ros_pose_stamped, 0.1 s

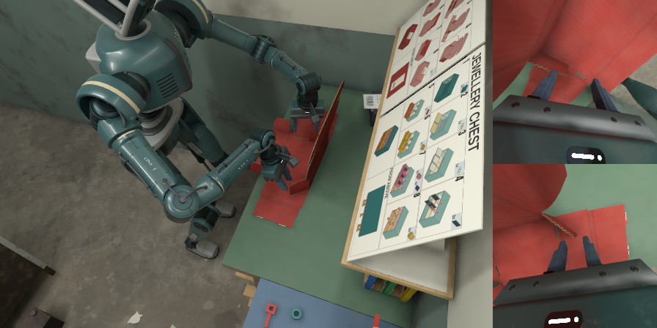R 489 -97 70, 33 -2 -94, -7 -100 0, 30. L 493 141 80, -1 0 -100, -95 -31 1, 65. Base. Camera 676 -692 1041, -28 52 -81, 93 34 -11
right_pose: {position: {x: 0.4889, y: -0.0969, z: 0.0703}, orientation: {x: 0.985, y: -0.033, z: 0.169, w: 0.006}}
right_gripper: {position: 0.0302}
left_pose: {position: {x: 0.4931, y: 0.1409, z: 0.0795}, orientation: {x: 0.809, y: -0.588, z: -0.003, w: 0.003}}
left_gripper: {position: 0.0651}
base: {forward: 0.0000, left: 0.0000, turn_left: 0.000}

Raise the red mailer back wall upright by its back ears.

right_pose: {position: {x: 0.4905, y: -0.0967, z: 0.0490}, orientation: {x: 0.990, y: -0.034, z: 0.138, w: 0.006}}
left_pose: {position: {x: 0.4917, y: 0.1422, z: 0.0660}, orientation: {x: 0.809, y: -0.588, z: -0.011, w: 0.009}}
left_gripper: {position: 0.0659}
base: {forward: -0.0001, left: 0.0000, turn_left: 0.000}
